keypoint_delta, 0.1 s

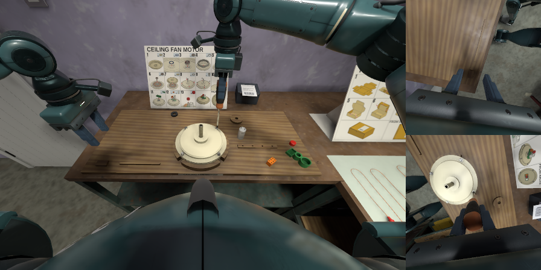R 61 237 404, 0 100 -1, 15 1 99, 29. L -301 289 263, 1 100 1, 0 1 -100, 46. Base. Head 0 48. Camera 463, 0 74 67, 100 0 0

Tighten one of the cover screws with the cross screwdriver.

R500508501492500533504500469 L500500501500500500500500500 B500500500 E500499
